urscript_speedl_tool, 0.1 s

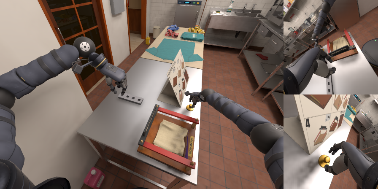R 364 636 541, 0 100 0, 20 0 98, 44, tips 15 19 124, 23 78 125, 6 79 125, -10 40 65, -21 39 59. L -107 371 389, 0 100 0, -99 0 16, 8, tips 15 -30 124, 15 -63 125, 6 -44 74, -10 -40 66, -21 -39 60. Base. Head 14 45. Camera 689, 0 71 71, 100 0 0

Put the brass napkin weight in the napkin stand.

speedl(in_tool([-0.001, 0.001, 0.039, 0.00, 0.00, 0.00]), a=5) # right
rq_move(153) # right
set_thumb([0.000, 0.000, 0.000]) # right
set_index([0.000, 0.000, 0.000]) # right
set_middle([0.000, 0.000, 0.000]) # right
set_ring([0.000, 0.000, 0.000]) # right
set_little([0.000, 0.000, 0.000]) # right
speedl(in_tool([0.000, 0.000, 0.000, 0.00, 0.00, 0.00]), a=5) # left
rq_move(233) # left
set_thumb([0.000, 0.000, 0.000]) # left
set_index([0.000, 0.000, 0.000]) # left
set_middle([0.000, 0.000, 0.000]) # left
set_ring([0.000, 0.000, 0.000]) # left
set_little([0.000, 0.000, 0.000]) # left
set_base([0.000, 0.000, 0.00])
set_head([0.00, 0.00])
